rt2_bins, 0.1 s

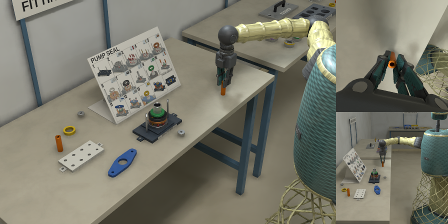R 392 -533 73, 0 0 -100, -77 63 0, 19. Base. Camera 632 1157 1112, 1 -81 -58, -100 -1 0

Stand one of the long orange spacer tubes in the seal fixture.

0 128 128 131 128 128 128 230 128 128 128
